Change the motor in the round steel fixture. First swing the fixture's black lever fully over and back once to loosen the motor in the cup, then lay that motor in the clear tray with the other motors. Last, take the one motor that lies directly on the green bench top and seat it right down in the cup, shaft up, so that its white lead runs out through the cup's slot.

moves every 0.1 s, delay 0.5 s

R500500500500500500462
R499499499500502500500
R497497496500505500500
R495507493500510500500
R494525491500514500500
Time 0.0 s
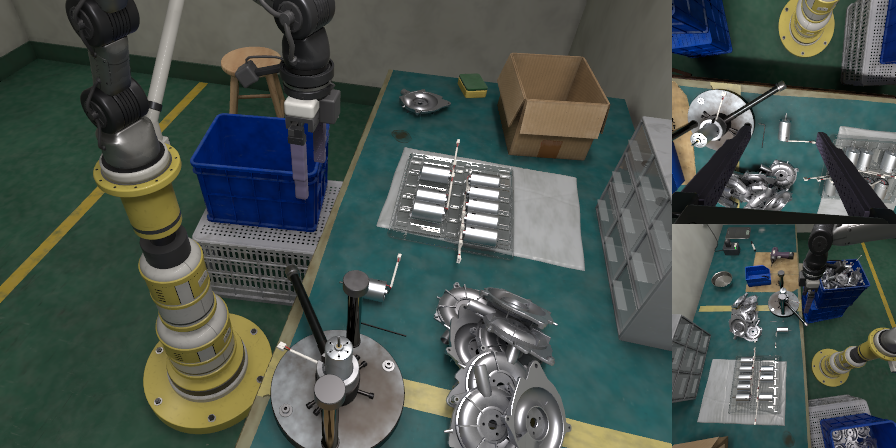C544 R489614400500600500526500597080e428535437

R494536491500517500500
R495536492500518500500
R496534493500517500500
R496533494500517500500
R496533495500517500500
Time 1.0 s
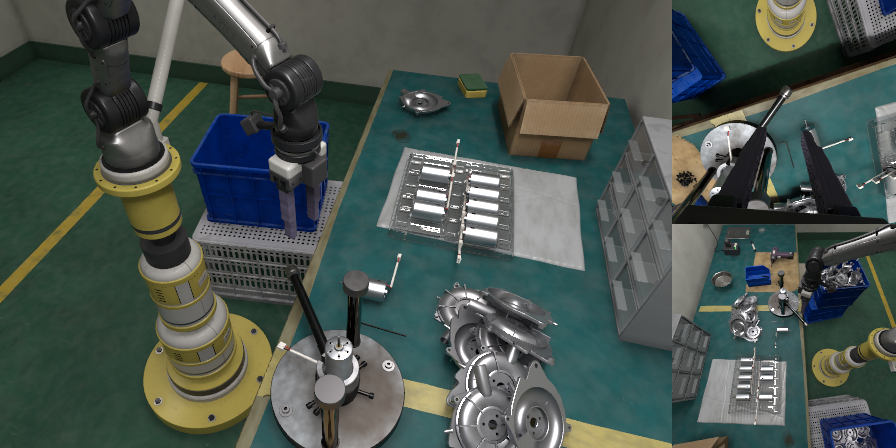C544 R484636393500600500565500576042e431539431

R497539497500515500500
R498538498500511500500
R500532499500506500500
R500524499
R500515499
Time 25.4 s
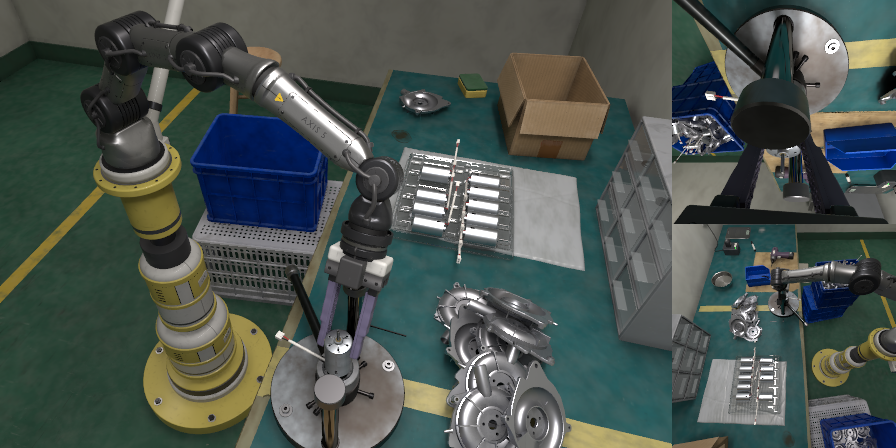C544 R499649347479585451591499458039e455574416

R500503500
hold
R500501501
hold
hold
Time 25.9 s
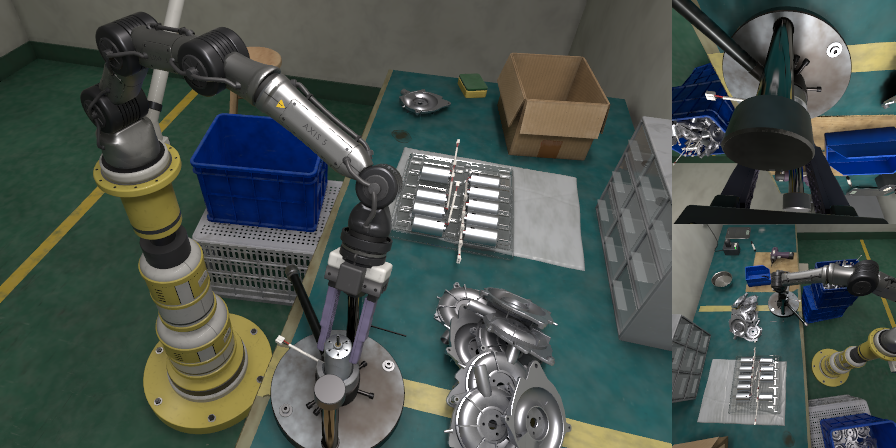C544 R499652346479585451591499458039e455576416

R500502500501500499510
R500502500501500499509
hold
hold
R499495500
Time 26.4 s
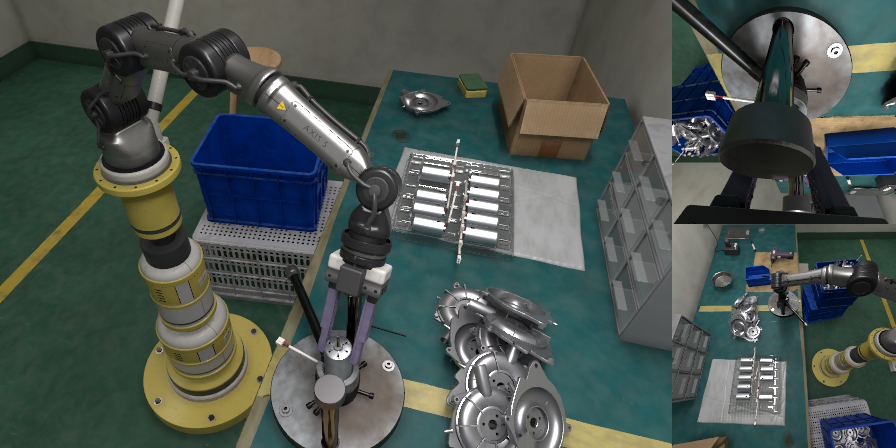C544 R499653346479584451591499458039e456576416

R500487500
R499476501500500500532
R498463502
R495456505
R491456510
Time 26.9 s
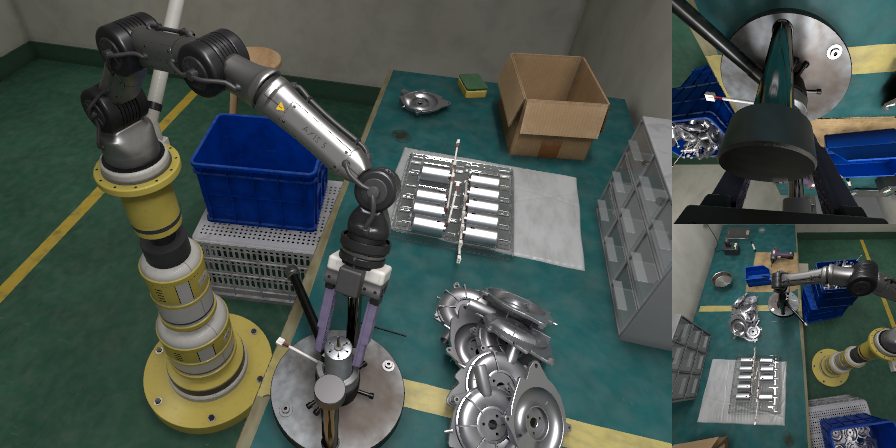C544 R499653346479585452591498458048e455576416

R489463511
R490475509
R493487506
R497495503
hold
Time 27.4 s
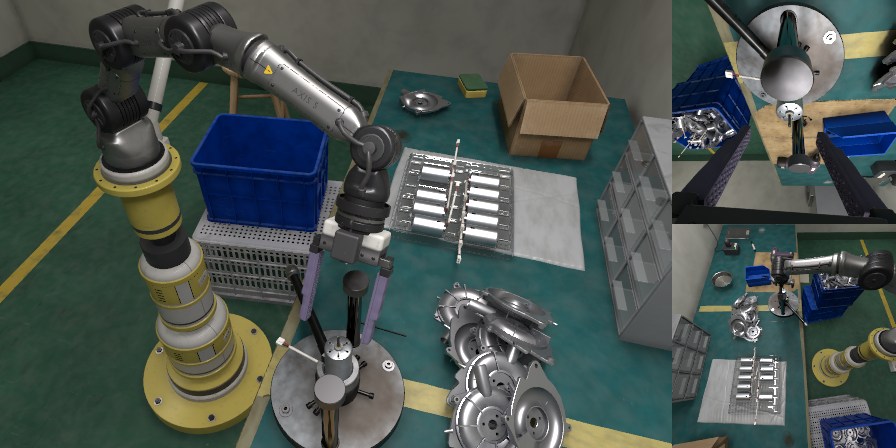C544 R497636348480585451591498458080e452568418

hold
hold
hold
hold
hold
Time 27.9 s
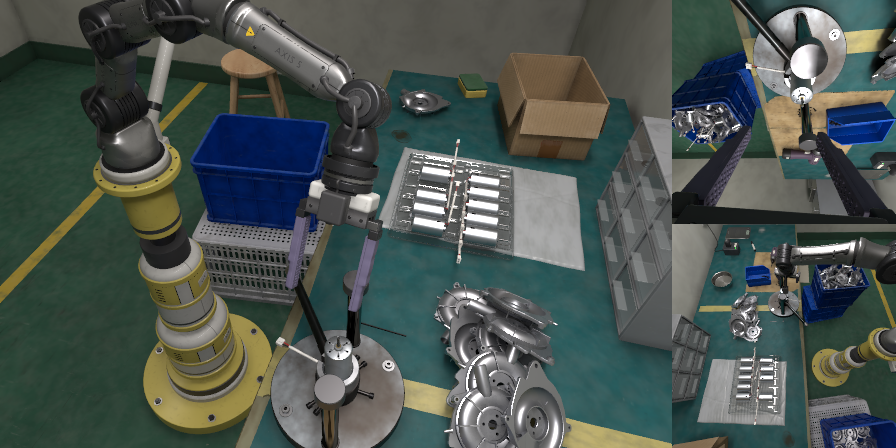C544 R493626352479585452591498458080e447559422

hold
hold
hold
hold
hold
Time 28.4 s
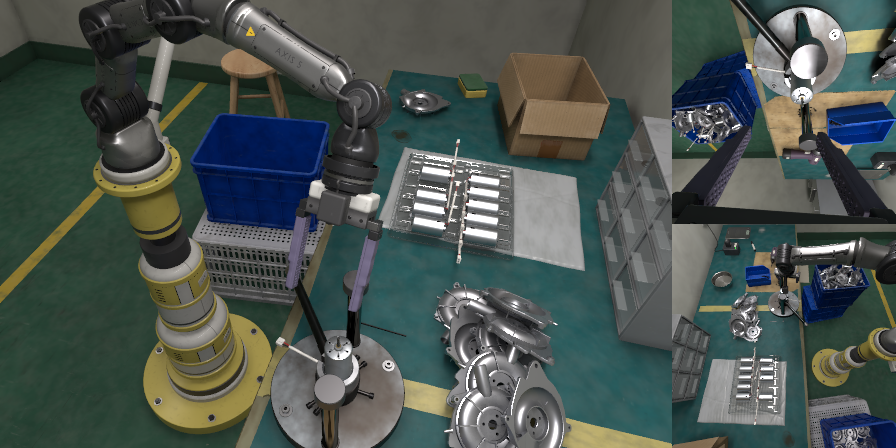C544 R494626352479585452591498458080e447559422

hold
hold
hold
hold
hold
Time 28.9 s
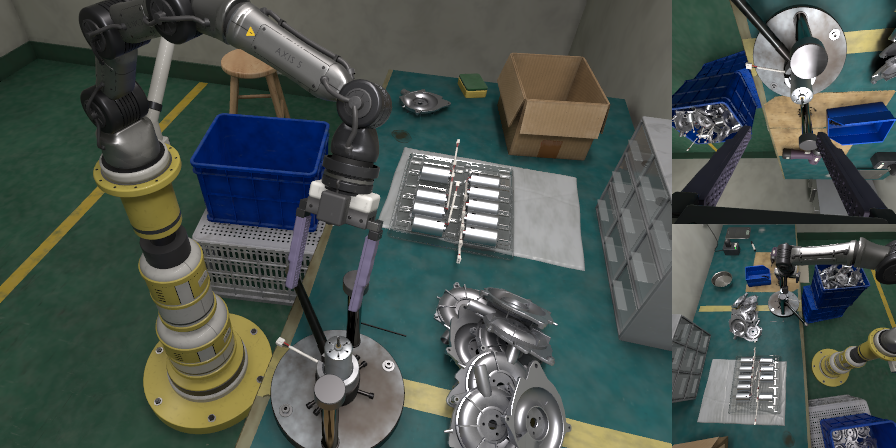C544 R494626352479585452591498458080e447559422

done
